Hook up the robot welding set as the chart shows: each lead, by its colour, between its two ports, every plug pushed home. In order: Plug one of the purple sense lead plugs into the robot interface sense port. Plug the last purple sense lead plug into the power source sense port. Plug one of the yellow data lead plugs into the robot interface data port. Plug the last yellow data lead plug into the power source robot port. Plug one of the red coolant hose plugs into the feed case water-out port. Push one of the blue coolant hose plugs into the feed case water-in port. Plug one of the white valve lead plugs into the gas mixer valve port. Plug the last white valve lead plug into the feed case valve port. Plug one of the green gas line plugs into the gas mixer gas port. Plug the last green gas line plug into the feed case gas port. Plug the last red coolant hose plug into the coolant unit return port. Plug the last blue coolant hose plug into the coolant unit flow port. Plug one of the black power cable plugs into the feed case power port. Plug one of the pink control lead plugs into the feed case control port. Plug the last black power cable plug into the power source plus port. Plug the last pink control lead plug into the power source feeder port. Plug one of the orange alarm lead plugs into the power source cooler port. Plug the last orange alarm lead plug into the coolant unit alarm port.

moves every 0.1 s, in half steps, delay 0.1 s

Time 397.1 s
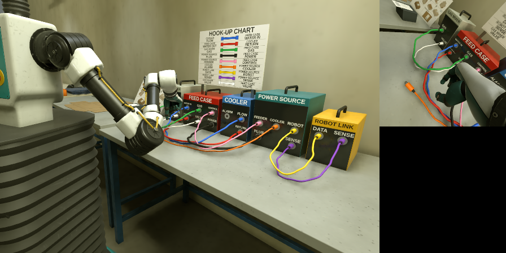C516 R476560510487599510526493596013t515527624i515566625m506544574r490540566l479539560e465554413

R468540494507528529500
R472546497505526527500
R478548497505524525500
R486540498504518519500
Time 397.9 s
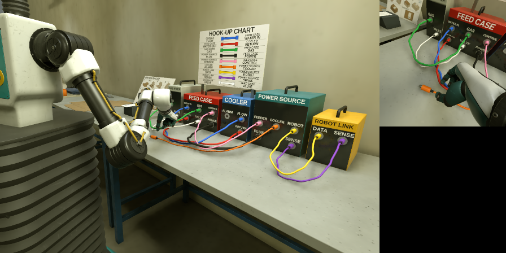C516 R468575509464591523553500585013t515527624i515566625m506544574r490540566l479539560e453561404

hold
hold
R491506507502500502500
R482514512504500504500
R471528521505502509500
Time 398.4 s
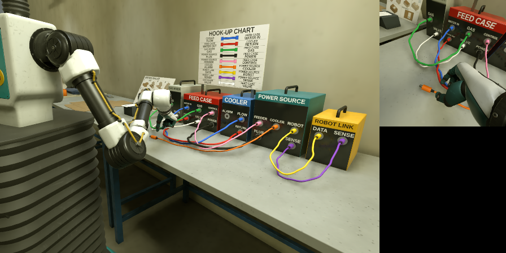C516 R467576509463590523553500585013t515527624i515566625m506544574r490540566l479539560e453562404

R465538526507502511500
R467542524507502509500
R476540517505502507500
R487534509
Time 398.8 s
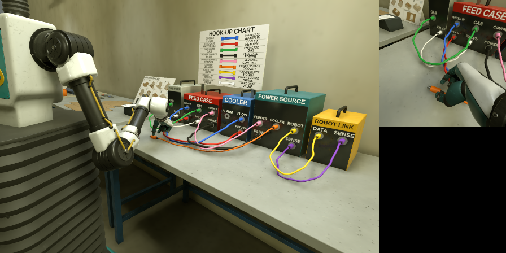C516 R461583514458587527554500584013t515527624i515566625m506544574r490540566l479539560e442567409

R494530503
R496524500
R498516500
hold
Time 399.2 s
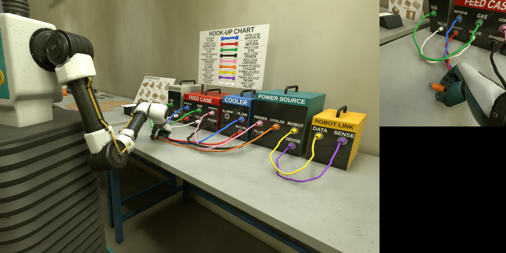C516 R460589515457586528554500584013t515527624i515566625m506544574r490540566l479539560e437569409

R498506500500500500500
Rt499504500i500496500
hold
hold
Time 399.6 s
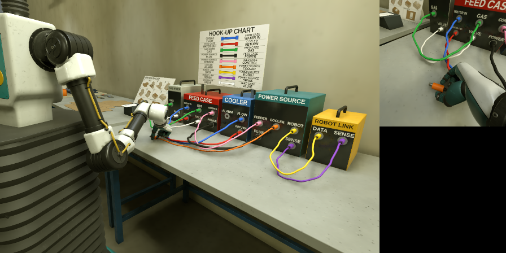C516 R460589514457586528554500584011t516528624i516565625m506544574r490540566l479539560e437569409

Rt498505500i500496500
Ri500496500
Rt498505500i500496500
Rt498502499i500498499
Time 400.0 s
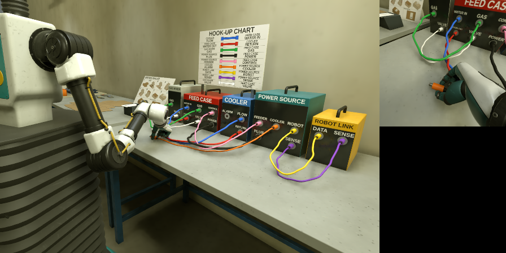C516 R460589514457586528554500584007t517530625i516561626m506544574r490540566l479539560e437569409

Rt499516495i502485495m500500499r500500499l500500499
Rt501529488i505473488m500500497r500500497l500500497
Rt503538482i507466482
Rm500500497r500500497l501500497
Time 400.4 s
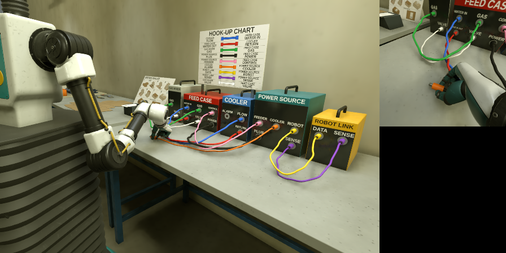C516 R460589514457586528554500584004t517532624i516558625m506544572r490540564l479539558e437569409

Rm500500497r500500497l501501497
Rm500500497
Rm500500497r500500497l500500498
Rm500500497r500500497l500500498
R498502502
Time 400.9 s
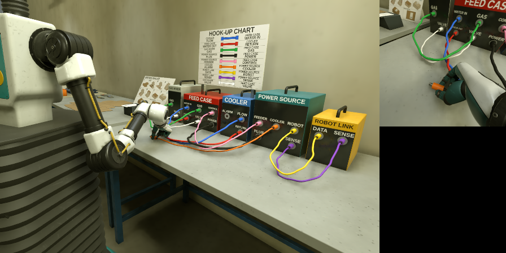C516 R460589514457586528554500584004t518532624i516558625m506544568r490540560l479540554e437569409

R498494500500502502500m500500497r500501498l500501498
R496480496502506504500
R499456490505512509500t502533485i506469484m500500497r500501498
R502434486507520511500t501526490i505476490m500500497l500501499
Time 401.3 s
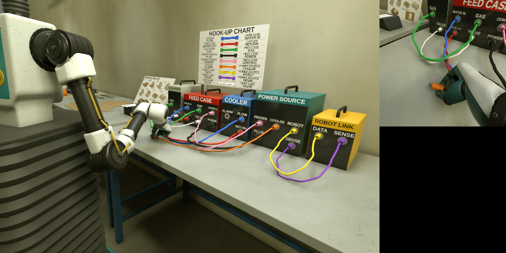C516 R460587514456585530556500583004t517533624i516559625m506544565r490541558l479541552e437569408

R506424481507526511500t500518494i503484494r499501498
R513424479505532509500m500501499l500501499
R523426479503538506500r499502499
R530434481502540504500t501520494i503481493
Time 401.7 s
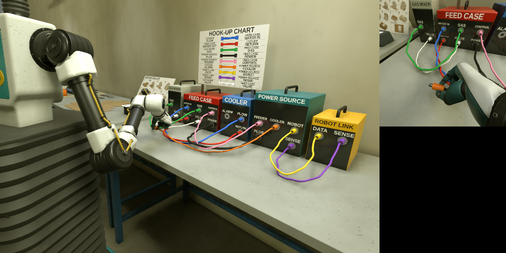C516 R462573511457580541571501571005t516532624i516559625m506545562r490542556l478542551e443566402

R538438484502540502500t502523492i503478491
R542444485500538500500t503527490i503475489
R548448486500540498500t504530487i504471486
R552454488500540498500t505533485i505468483
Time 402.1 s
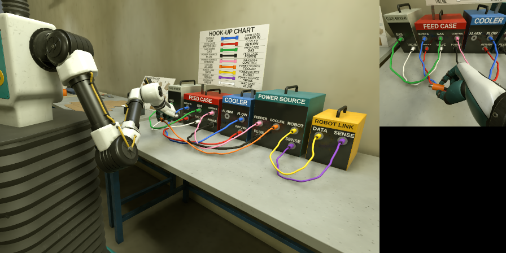C516 R470562508468579552587502550004t515533624i518560626m506545562r490543555l478542551e447564401

R556460490500540500500t506535483i505465481
R559464491498540500500
R565468494498540500500t506532485i506468484
R569472496498540502500t505529487i506471486
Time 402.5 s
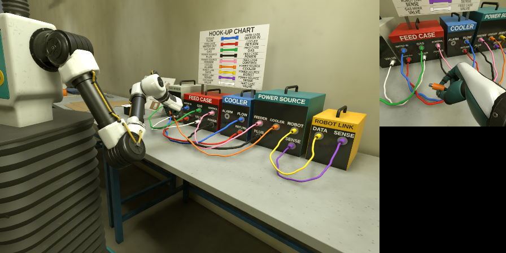C516 R482555506483580558597502525004t516534624i516559625m506545562r490543555l478542551e452562405

R572476501498540502500t505532485i506468484
R576480501498540504500t504525490i505475489
R578486505498540504500i505474489
R580490507497540506500t504529487i506471486
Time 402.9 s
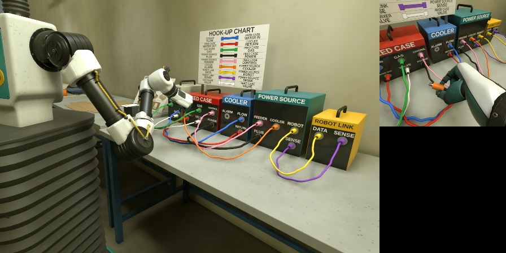C516 R498551506497580560600504499004t517534624i516560626m506545562r490543555l478542551e457560413

R581494514497540508500t502526490i505474489
R583498516497540508500t502529487i506471486
R582504520495538507500t503532485i507468483
R580510524497538510500t503535483i507465481
